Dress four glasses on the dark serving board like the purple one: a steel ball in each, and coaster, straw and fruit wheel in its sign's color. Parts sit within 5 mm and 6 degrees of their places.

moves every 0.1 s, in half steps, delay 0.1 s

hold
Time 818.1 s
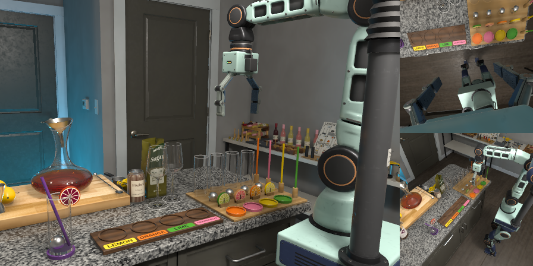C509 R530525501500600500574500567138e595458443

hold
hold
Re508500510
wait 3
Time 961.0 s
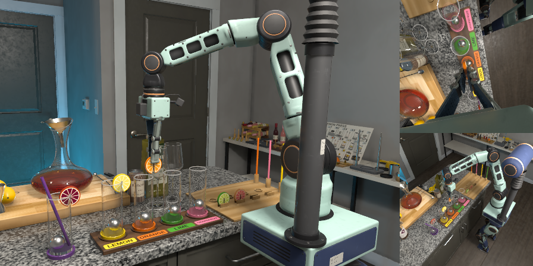C509 R466559501499600500557500418007e551464494

R495544501
R495544501
R499532502
R502522501
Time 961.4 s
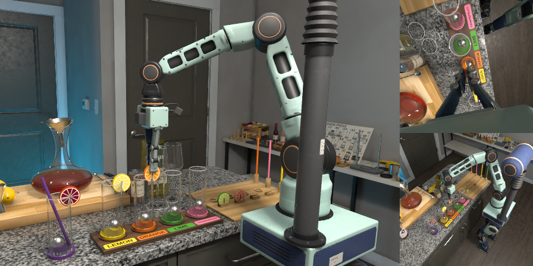C509 R465566502499600500557500418007e549466496

R500514500
hold
hold
hold
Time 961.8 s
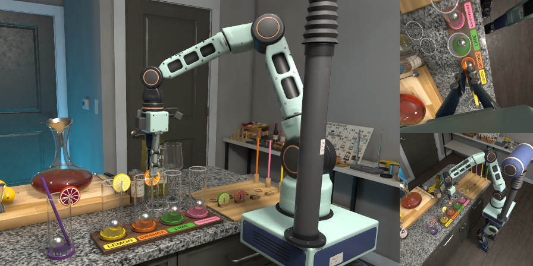C509 R466569502499600500557500418007e548466497

R500500500500500500515
hold
hold
hold
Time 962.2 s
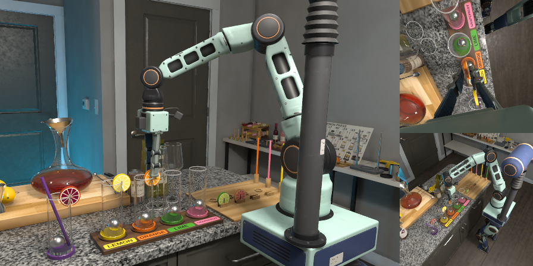C509 R466569502499600500557500418022e548466497

hold
hold
R508466502e516492493
R519434511
R545440534
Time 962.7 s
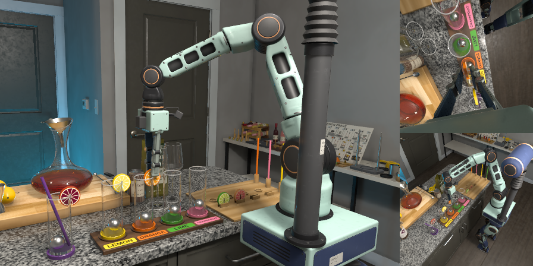C509 R466566502499600499557500418022e549466496

R570468554
R587494566
R587510566
R587518566
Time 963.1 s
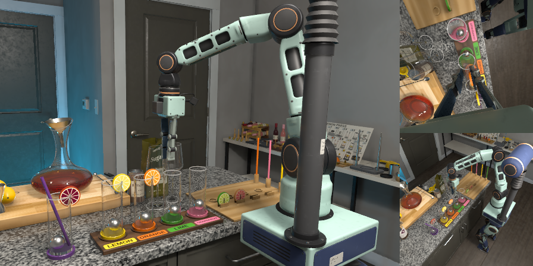C509 R479558512499600499557500418022e560460487

R587520566
R587520566
R588520567
R588524567
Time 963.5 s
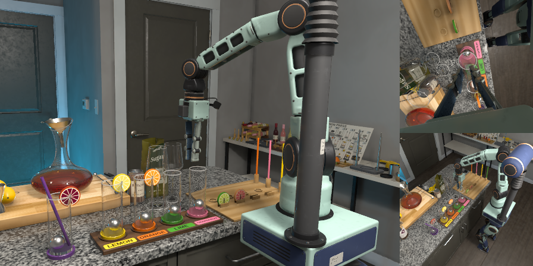C509 R498562527499600499557500418022e565459481

R583532564
R577548558
R570564551e517508545
R556582543
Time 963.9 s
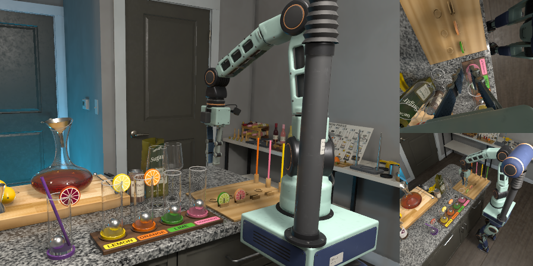C509 R516570540499600499557500418022e568459483

R539592533
R522592518
R509578508
R502544501
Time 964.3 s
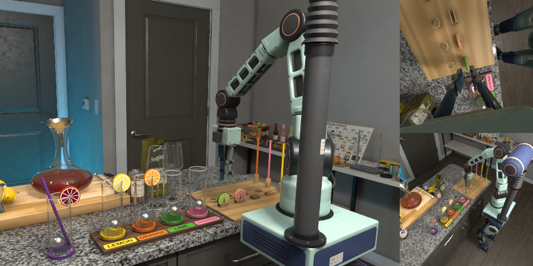C509 R525589548499600499557499418022e571463498

R498516499503500499500
hold
hold
R497520501
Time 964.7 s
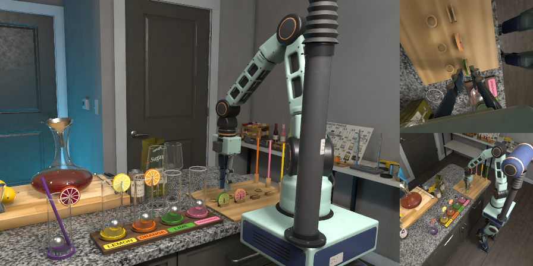C509 R525594548499600500557500418022e570464501

R497538501
R497540501
R497526501
R500514500
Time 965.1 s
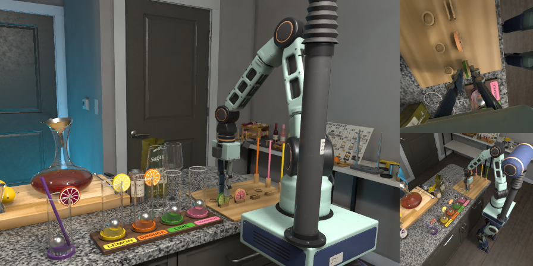C509 R525601548499600500557500418022e569466506

hold
hold
hold
R498500499500500500486
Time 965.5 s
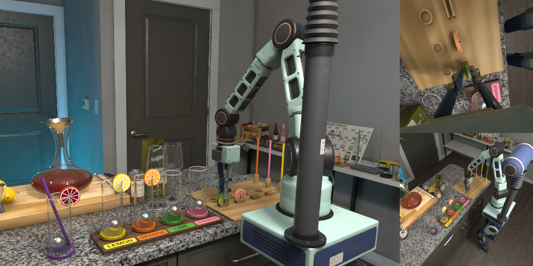C509 R525602548499600500557500418022e568467508

hold
R500500500
hold
R500500500500500500497
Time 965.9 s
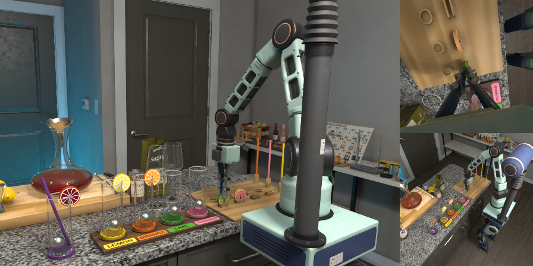C509 R525602548499600500557500418007e568467508

hold
hold
hold
R500464500
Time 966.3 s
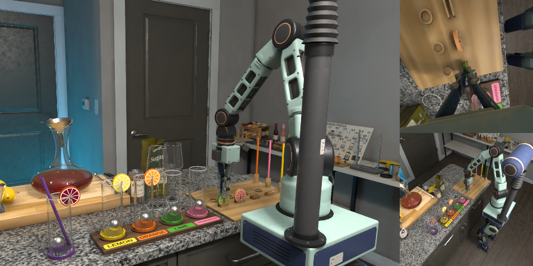C509 R524602548499600500557500418006e568467508

R498426499e515476448
R497402493e513472431
R492398490
R481396484
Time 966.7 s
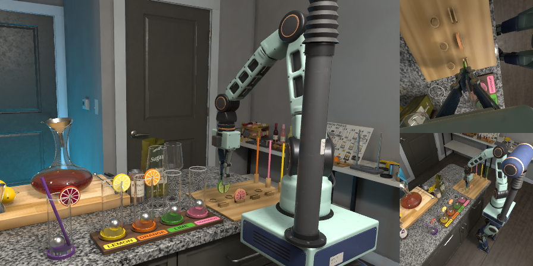C509 R524587547499600500557501418005e571463498

R470398475
R460406465
R451416457
R438430447
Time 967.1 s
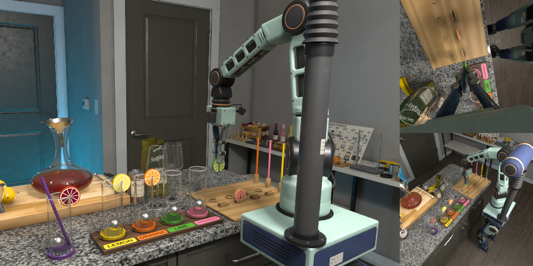C509 R517566541499600500557501418005e569458481

R430446442
R423460438
R421468434
R419478433
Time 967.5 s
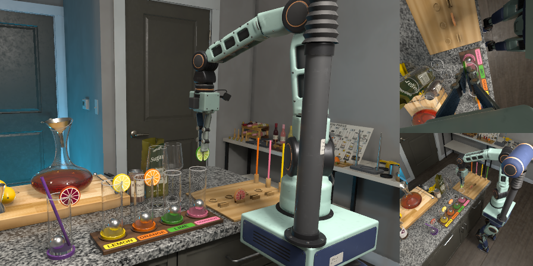C509 R502555528500600500557501418005e567458474

R422490435
R443520452
R464542471
R484536488
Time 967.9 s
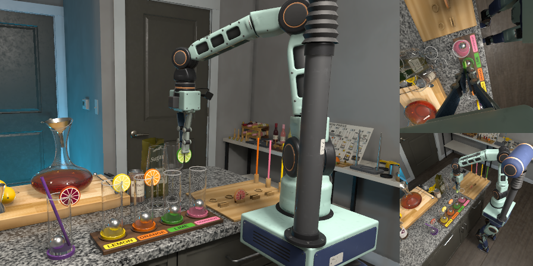C509 R488555516500600500557500418005e564458479

hold
hold
hold
hold
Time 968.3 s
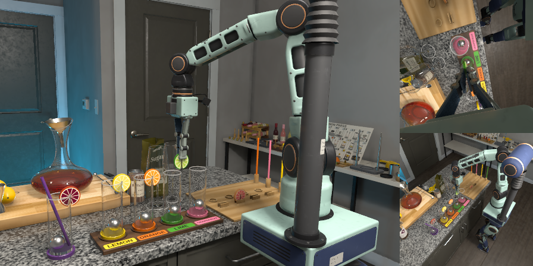C509 R487559515500600500557500418005e563459482

hold
R497522501
R496544500e495508536
R496546500
R499536502
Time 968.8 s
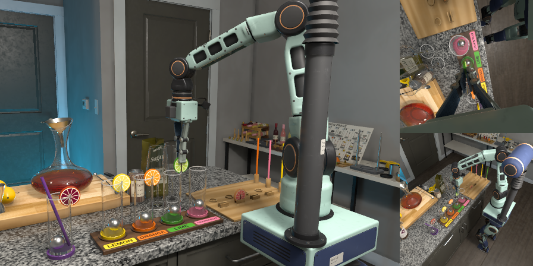C509 R486563515500600500557500418005e563460486

R500522500
R500514500
R500508500
hold
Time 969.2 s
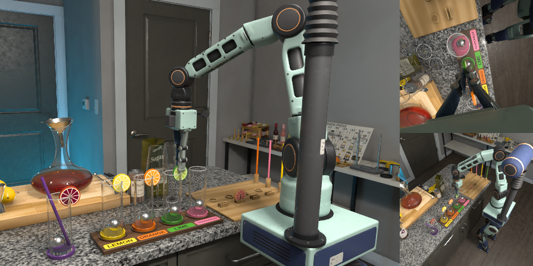C509 R486569515499600500557500418005e562461489

hold
R500502500500500500516
hold
hold
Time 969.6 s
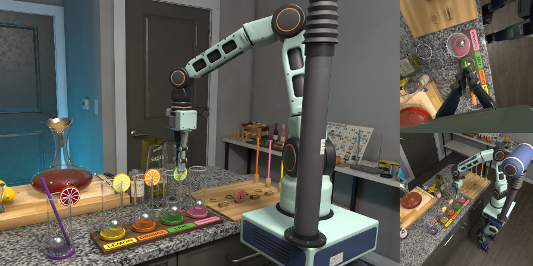C509 R486569515499600500557500418008e562461489

hold
hold
hold
R507470504
R517444510
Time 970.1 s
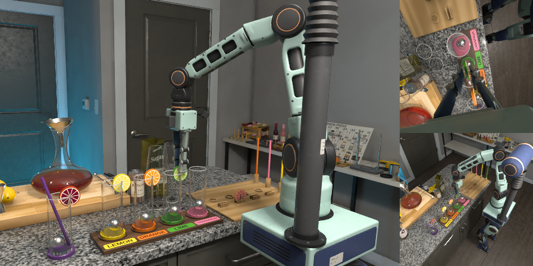C509 R486569515499600500557500418022e562461489

R541454529
R564484550
R578508561
R579520559
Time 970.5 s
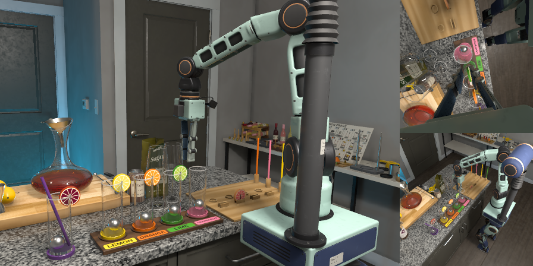C509 R494561522499600500557501418022e565459480

R575524558
R578526561
R578526561
R576524560
